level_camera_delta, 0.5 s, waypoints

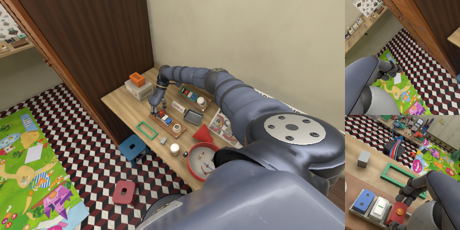R -66 629 484, 15 98 -13, -68 0 -74, 31, tips 15 24 124, 24 70 125, 6 70 125, -10 43 56, -22 42 51. L -399 180 157, 0 100 0, 59 0 -81, 96, tips 15 12 123, 21 -106 124, 4 -106 125, -13 -107 122, -28 -104 102. Base. Head -36 54. Camera 695, 0 81 59, 100 0 0

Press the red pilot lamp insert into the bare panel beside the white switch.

R500512500500501500484t503535486i498481495m500483494r500500500l500500500 L500500500 B500500500
